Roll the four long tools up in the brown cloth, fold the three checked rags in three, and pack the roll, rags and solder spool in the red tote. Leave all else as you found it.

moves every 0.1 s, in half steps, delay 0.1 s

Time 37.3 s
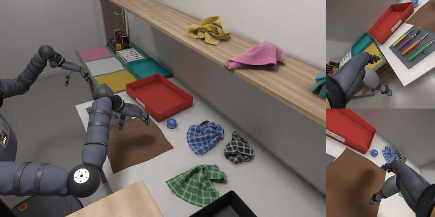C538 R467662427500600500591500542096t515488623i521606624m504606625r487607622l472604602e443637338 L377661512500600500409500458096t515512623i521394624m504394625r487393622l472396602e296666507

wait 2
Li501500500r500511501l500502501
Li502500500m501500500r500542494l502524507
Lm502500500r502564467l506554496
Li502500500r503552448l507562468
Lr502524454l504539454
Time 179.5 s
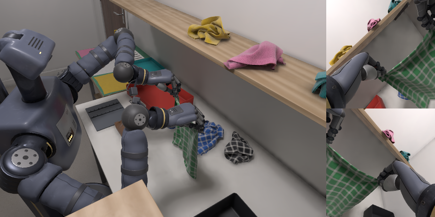C538 R525617378555582515574444537000t516547622i518557626m504551624r487548621l473550609e475657316 L512619427555582515418556493000t513458626i524454624m506449626r490457556l478458551e453590497

R471478530501504496500 L477478539501504496500
R471478528500504498500 L476476537501504496500
R471478528500504498500 L476474535502504498500
R468476526502504498500 L476474533500504498500
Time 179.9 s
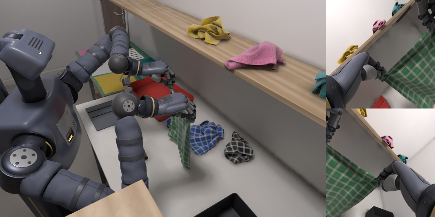C538 R519612384558581514574442534000t516547622i518557626m504551624r487548621l473550609e478653322 L507614435558581513419559497000t513458626i524454624m506449626r490457556l478458551e445592507

R470478524502504498500 L477474531500504498500e458502534
R473480519500504498500 L479474528502504498500e459500530
R476482515500504498500e510470519 L482478522502504498500
R480486512500504498500e509472502 L485482517
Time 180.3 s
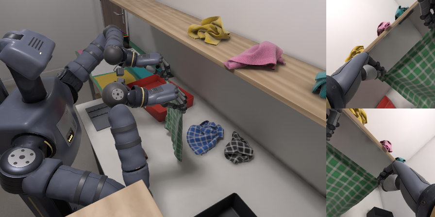C538 R512607390559580512574440531000t516547622i518557626m504551624r487548621l473550609e481647329 L502608442560579512420560500000t513458625i524454624m506449626r490457556l478458551e436592514

R485490507e506474497 L488486514500502498500
R491492504e504480491 L492490510
R496496501 L497494505
L500498502502500500500
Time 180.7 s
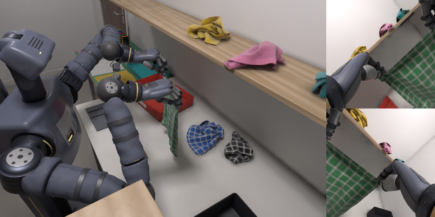C538 R509605392560579512574439530000t516547622i518557626m505550624r487548621l473550609e483641329 L499605444561579510421561501000t513458626i524454624m506449626r490457556l478458551e432593518

hold
hold
hold
B497500501
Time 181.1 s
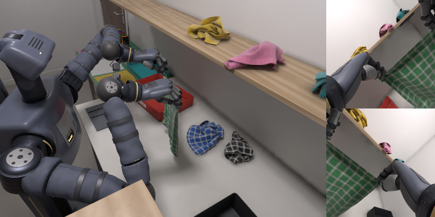C538 R509605392560579512574440530000t516547622i518557626m505550624r487548621l473550609e483641329 L499605444561579511421561501000t513458625i524454624m506449626r490457556l478458551e432593518

B488500505
B475500510
R493496497500502498500 B463499515
B453499520
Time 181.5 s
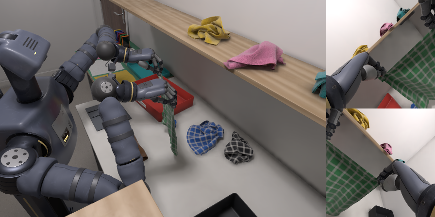C538 R503606394559579513573440531000t516547622i518557626m505550624r487548621l473550609e478641330 L492606445560579512420561500000t513458625i524454624m506449626r490457556l478458551e425593518

B445499522
B440499523
L498500500 B439499525
R499500496 B440499524
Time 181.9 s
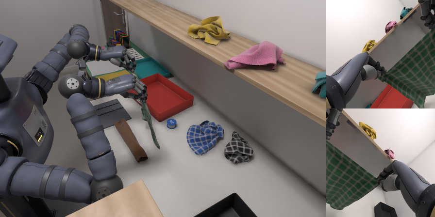C538 R477605399559579517571439536000t516547622i518557626m505550624r487548621l473550609e459641334 L463605450560579516421561494000t513458626i524454624m506449626r490457556l478458551e393593518

L500500502 B444499523
R504502497500500500500 B451499520
B460499516
R509504496 B472499511
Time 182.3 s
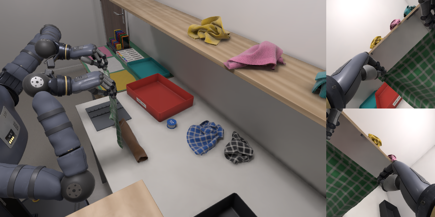C538 R452605403558579521568439541000t516547622i518557626m505550624r487548621l473550609e439641337 L434605453559578520422561489000t513458626i524454624m506449626r490457556l478458551e360593516

L508504500 B485500505
B495500503
B500500511
R506502497 L504502501 B501500525
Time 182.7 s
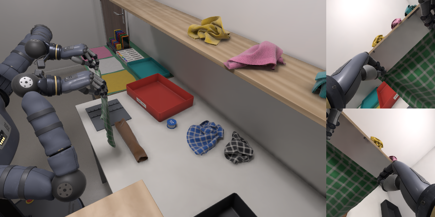C538 R447605404558579522567439542000t516547622i518557626m505550624r487548621l473550609e432641337 L428605454558579521422561487000t513458626i524454624m506449626r490457556l478458551e349593515

R498500500 L497500505 B500500539
B500500550
B500500560
R504500499 L500500502 B500500567
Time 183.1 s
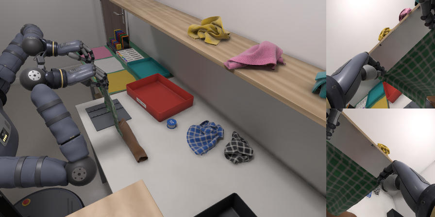C538 R443605421554579529561439550000t516547622i518557626m505551624r487548621l473550609e436641350 L418605467555579529424561477000t513458625i524454624m506450626r490457556l478458551e335593517

L500500502 B500500571
B500500573
R500500498500498500500 B500500573
B500500569
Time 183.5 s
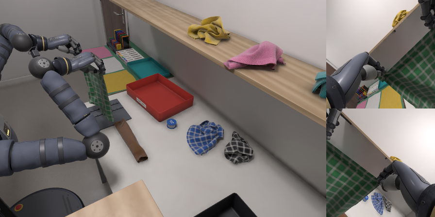C538 R432605447546579540549439563000t516547622i518557626m505551624r487548621l473550609e441641376 L397605487547579540431561461000t513458625i524454624m506450626r490457556l478458551e306593517

B500500563
B500500554
B500500543
B500500531
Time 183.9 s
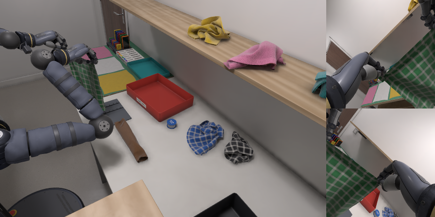C538 R418605467538579549536439571000t516547622i518557626m505551624r487548621l473550609e440641400 L377605500539579548439561449000t513457625i525453624m506450626r490457556l478458551e280593512

R506500497 B500500518
R507500497500502500500 L504502499 B502500506
B510500500
L504502501 B522500499
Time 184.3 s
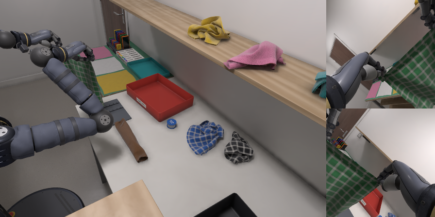C538 R415605471536579550533439572000t516547622i518557626m505551624r487548621l473550609e439641408 L372605502537578550442561447000t513457625i525453625m506450626r490457556l478458551e272593509

B535500499
R509506506 B546500499
B554500500
B560500500
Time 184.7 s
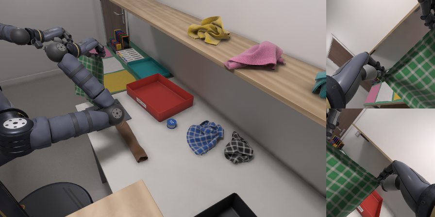C538 R426605484536579550533439572000t516547622i518557626m505551624r487548621l473550609e449641418 L384605515537579550442561447000t513457625i525453625m506450626r490457556l478458551e282593520

B562500500
B560500500
B556500500
B550500500
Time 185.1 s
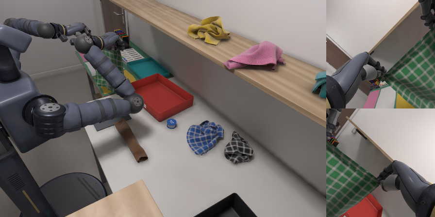C538 R445605504536579550533439572000t516547622i518557626m505551624r487548621l473550609e467641438 L402605535537579550442561446000t513457625i525453625m506450626r490457556l478458551e300593540

B540500500
B529500500
R499498494 B516500500
B505500498
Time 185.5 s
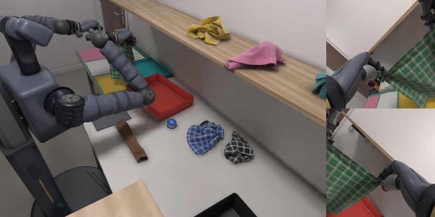C538 R456605516536579550533439572000t516547622i518557626m505551624r487548621l473550609e479641451 L413606548537579549441561446000t513457625i525453625m506450626r490457556l478458551e312593553

L495496495 B499500490
B499500479
B500500467
R510504500 B500500456
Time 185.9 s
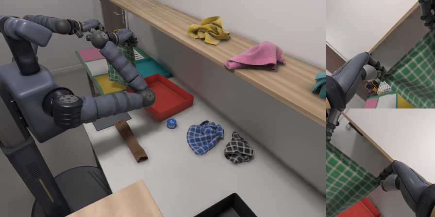C538 R459605511538579548536439570000t516547622i518557626m505551624r487548621l473550609e480641449 L417605545539578548440561449000t513457625i525453625m506450626r490457556l478458551e317593556

L506502501 B500500446
R503500493 L502500498500500500500 B500500439
B500500433
L502500500 B500500428
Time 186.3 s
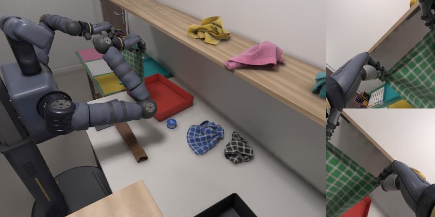C538 R472605493546579541548439563000t516547622i517557626m505550624r487548621l473550609e482641429 L437605533547579541432561460000t513457625i524454624m506450626r490457556l478458551e338593561

B500500425
B500500424
R503500495 B500500425
B500500427
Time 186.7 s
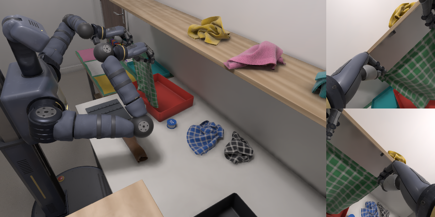C538 R484605466554579530561439551000t516547622i517558626m505550624r487548621l473550609e479641401 L459605513555579529424561477000t513457625i524454624m506450626r490457556l478458551e368593563

B500500431
B500500438
R502500500 B500500446
R500500500 L498500502 B500500454
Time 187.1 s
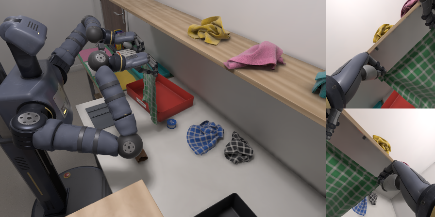C538 R489605440559579518570439537000t517547622i517558626m505550623r487548621l473550609e470641377 L474605491559579517421561493000t513457625i524454624m506449626r490457556l478458551e396593558

B500500464
R500500500 B500500476
B500500488
R502500502 L499500504
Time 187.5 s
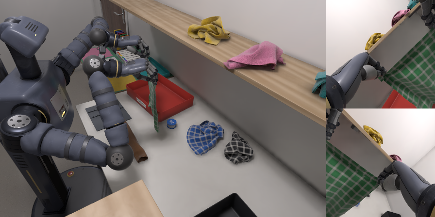C538 R489605427560579512573439530000t517547622i517558626m505550623r487548621l473550609e464641365 L479605479561579511421561501000t513457625i524454624m506449626r490457556l478458551e411593553

hold
hold
hold
hold
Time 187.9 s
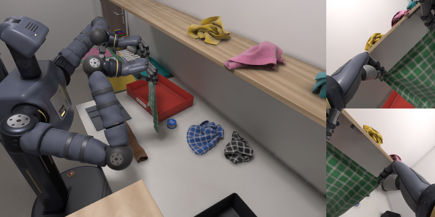C538 R489605428560579512573439530000t517547622i517558626m505550623r487548621l473550609e463641364 L479605480561579511421561501000t513457625i524454624m506449626r490457556l478458551e411593553

R500500500 L500500500
hold
hold
hold
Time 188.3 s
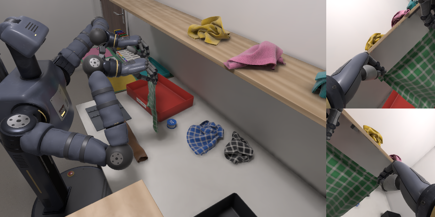C538 R489605428560579512573439530000t517547622i517558626m505550623r487548621l473550609e463641365 L479605480561579511421561501000t513457625i524454624m506449626r490457556l478458551e411593553

hold
hold
hold
hold
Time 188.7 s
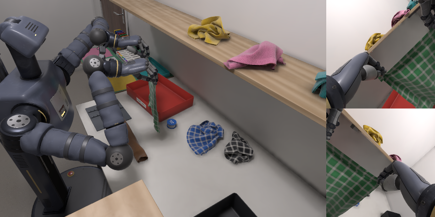C538 R489605428560579512573439530000t517547622i517558626m505550623r487548621l473550609e463641365 L479605480561579511421561501000t513457625i524454624m506449626r490457556l478458551e411593553

hold
hold
hold
hold
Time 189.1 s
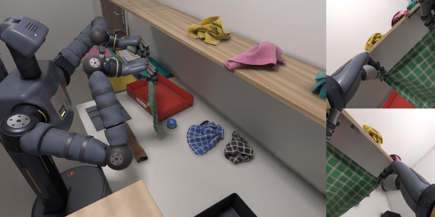C538 R489605428560579512574439530000t517547622i517558626m505550623r487548621l473550609e463641365 L479605480561579511421561501000t513457625i524454624m506449626r490457556l478458551e411593553

R505500495500498500500 L503500495500498500500
R513500492500496500500 L508500488500496500500
R524500485500496500500 L514502479500494502500
R529502482500494502500 L520502474500492502500
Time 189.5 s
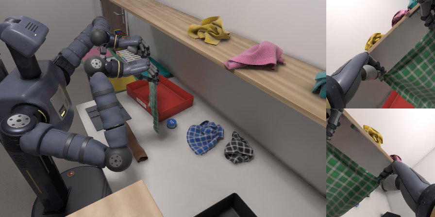C538 R491605427560579513573439531000t517547622i517558626m505550623r487548621l473550609e463642363 L480605478560579512421561499000t513457625i524454624m506449626r490457556l478458551e413592551

R533504480500492502500 L521504472500490502500
R535504479500490502500 L523506469500490502500
R537506479498490502500 L523508469500488502500
R537508481498490500500 L521512472498486502500
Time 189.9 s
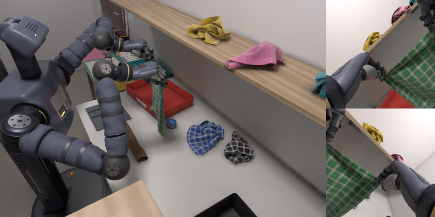C538 R499606422558580517572441536000t517547622i517558626m505550623r487548621l473550609e461645358 L485606472558580517420559493000t513457625i524454624m506449626r490457556l478458551e421588543

R537510483500490500500 L520514474498486502500
R538512485500488502500 L518518478499488504500e527486458
R536516485499488504500 L515524483499490504500
R532520488499490504500 L512530486499492504500
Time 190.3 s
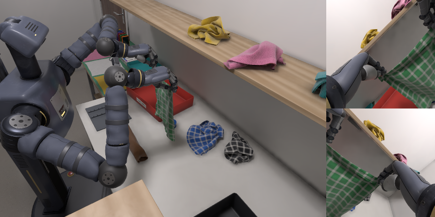C538 R507608419555581521569442543000t517547622i517558626m505550623r487548621l473550609e459649353 L490610467554582522419557484000t513457625i524454624m506450626r490457556l478458551e429585533

R529528492499492504500 L508536488499494504500
R526532495498494502500 L509536492499494504500
R520536496498494502500 L507536495499494504500
R515536495499494504500 L503538493497494505500
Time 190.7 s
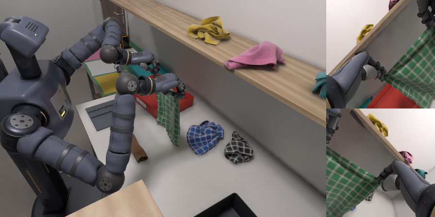C538 R513615417551583523568445548000t517547622i517558626m505550623r487548621l473550609e457653351 L492618464550584524419554479000t513457625i524454624m506450626r490457556l478458551e434587528

R511538496499494504500 L497536493497496505500
R507540497497494505500 L491534494497498505500e507506493
R495536495497496507500 L482530491497498505500e500490490
R482532489497500507500 L476526490499500504500e495478487
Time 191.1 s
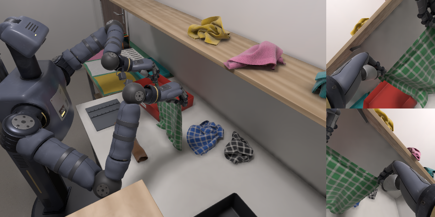C538 R515624416547585524568448552000t517547622i517558626m505550623r487548621l473550609e454658349 L490626463546586523417551476000t513457625i524454624m506450626r490457556l478458551e437590526

R475528486497500505500m500494497 L471524487499500506500e493474485
R473528485497500505500 L473524487497500507500e493476487
R473528485497500505500 L475526488497500507500e499486486
R473528487497500507500 L476526490497500505500e499486486
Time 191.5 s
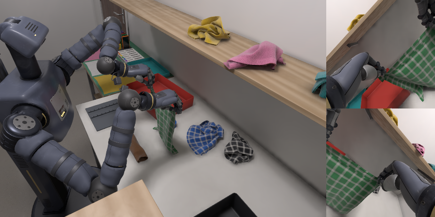C538 R509630413544587522570452553000t517547621i517558626m504550623r487548621l473550609e451662345 L485632460543588521415547475000t513457625i524454624m506450626r490457556l478458551e436585523

R475528488497500507500i503477490 L476528490497500505500e497482482
R475528486497500507500 L473526489497500507500e501490484
R473528485497500507500 L473526487497500507500e507500484
R473528487497500507500 L475526486497500507500e503492483
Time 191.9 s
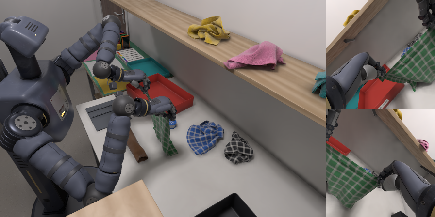C538 R503637411539590520572456554000t518548621i518558626m504550623r487548621l473550609e447665341 L479638457539590519414543474000t513457625i524454624m506450626r490457556l478458551e436582519

R473528489497500507500 L475526488497500507500e498482478
R473528487495500507500 L475526488497500507500e501490482
R473528487495500507500 L475526488497500507500
R475528486495500507500 L475526488498500509500
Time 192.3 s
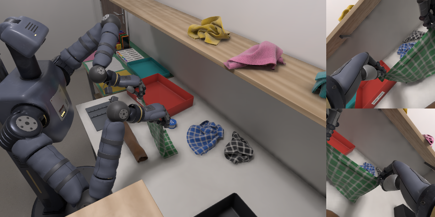C538 R497643407535592517574461555000t518548621i518558626m504550623r487548621l473550609e443668337 L473644454535592517412538473000t513457625i524454624m506449626r490457556l478458551e436580515

R477528488495500507500 L478524490495500507500
R478524490497500507500 L478522490497500507500
R480520492497500507500 L482518491497500507500e506498487
R484516491497500507500 L486516492e499490486
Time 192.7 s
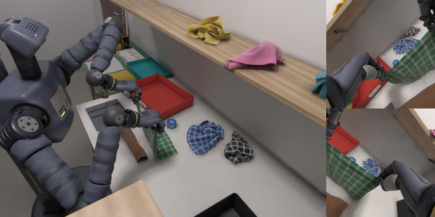C538 R492649405530594515576466556000t518548621i519558626m504550623r487548621l473550609e439670334 L468649452530594515410533472000t513457625i524454624m506449627r490457556l478458551e439582512

R488514492 L489512494498500502500e495486487
R491508496 L491508496e496488491
R496504499 L496504499500500502500e497492496
Le498496500
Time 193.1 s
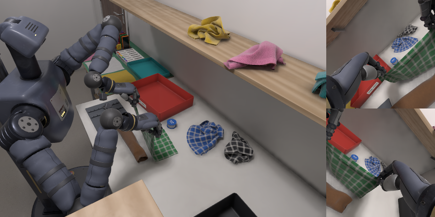C538 R490652404528595514577469556000t518548621i519558626m504550623r487548621l473550609e436671332 L466652451528595514409531472000t513457625i524454624m506449627r490457556l478458551e439580509

hold
hold
hold
R502488502 L503488504500500498500
R509476504501500496500 L509476504501500496500
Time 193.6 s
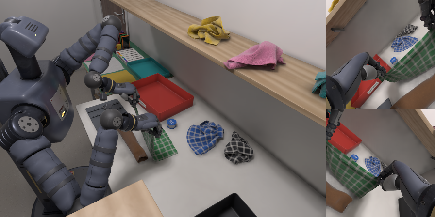C538 R490652404528595514577469556000t518548621i519558626m504550623r487548621l473550609e436672332 L466652451528595514409531472000t513457625i524454624m506449627r490457556l478458551e438580509

R514464508504500491500 L514466508504500491500
R516454509506500489500 L516456509506500489500
R518446509506500487500 L518446509506500487500
R518440511506500487500 L518440509506500487500e473470507
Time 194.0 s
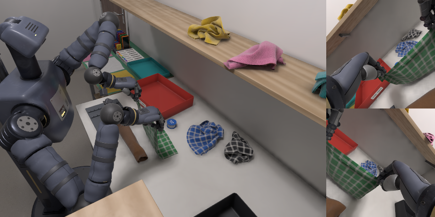C538 R493643405534592517574462555000t518548621i519558626m504550623r487548621l473550609e440669334 L470643452535592517412538473000t513457625i524454624m506449626r490457556l478458551e435577511

R516438511506500487500 L518436509506500487500
R514438510506500489500 L516436507506500489500
R514440508506500489500 L513440506506500491500
R511444506506500491500 L513446504506500491500
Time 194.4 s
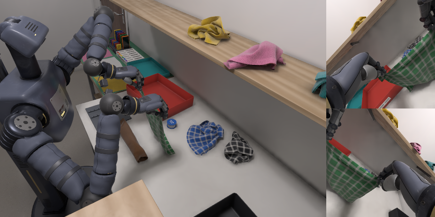C538 R497629408543588521570453553000t518548622i519558626m504549623r487548621l473550609e446663338 L474629454543588521415547475000t513457625i524454624m506450626r490457556l478458551e430571513

R509452504505500493500 L511452504504500491500
R507462503503500493500 L507460503503500493500e480484504
R503472504503500493500 L504470501501500494500
R501480504 L502480500501500496500
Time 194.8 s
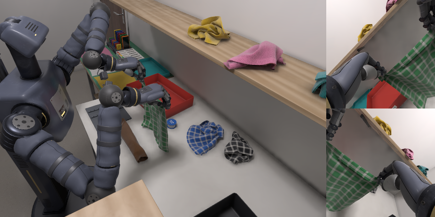C538 R499619409548585524568447552000t518548622i518558626m504549623r487548621l473550609e451657340 L476619455547585524418552477000t513457625i524454624m506450626r490457556l478458551e425567515

R502488502 L502490500
hold
hold
hold
